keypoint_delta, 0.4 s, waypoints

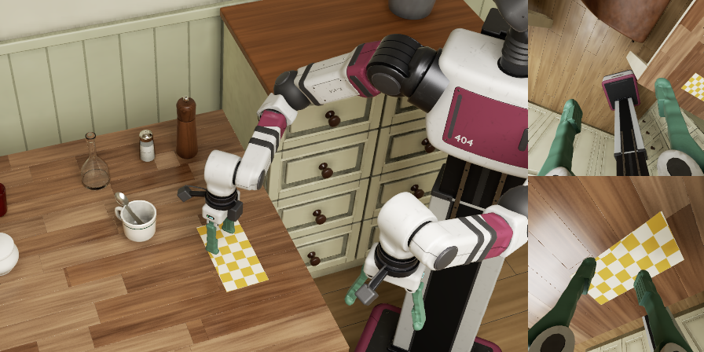R -27 1464 1282, 0 100 0, 48 0 88, 55. L 251 1145 862, 0 100 0, -92 0 40, 100. Camera 1532, 3 70 71, 100 -5 0

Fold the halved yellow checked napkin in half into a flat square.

R508491504545500490457500507 L500500500
